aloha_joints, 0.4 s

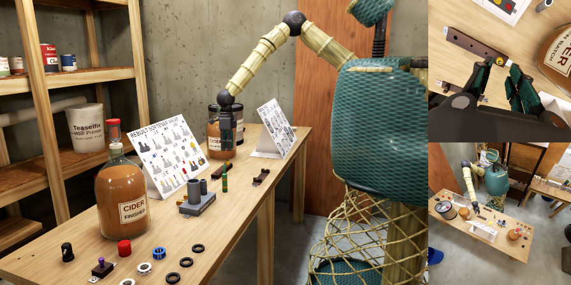R joints 133 -11 40 98 -32 -43 34, 644 196 118, 0 0 -100, 45 -89 0, 36. Torso joints 562. Base. Camera -308 1374 564, 64 -72 -27, -76 -65 -4
[2.330, -0.190, 0.698, 1.714, -0.564, -0.759, 0.599, 0.32, 0.562, 0.000, 0.000, 0.000]

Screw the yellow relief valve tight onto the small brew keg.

[2.286, -0.202, 0.684, 1.714, -0.604, -0.723, 0.576, 0.32, 0.561, 0.000, 0.000, 0.000]
